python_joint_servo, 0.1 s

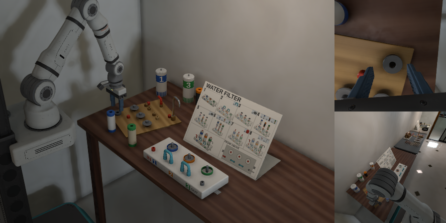R joints -13 42 121 -1 18 8, 487 95 56, -1 -1 -100, -9 100 0, 57. Torso joints 538. Base. Camera -561 -1768 1375, 50 68 -54, 81 -59 0
arm.servo_j([-0.220, 0.726, 2.117, -0.012, 0.306, 0.136])
arm.gripper.move(0.057)
torso.move(0.538)
base.move(0.000, 0.000, 0.000)

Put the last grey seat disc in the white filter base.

arm.servo_j([-0.227, 0.766, 2.101, -0.011, 0.282, 0.143])
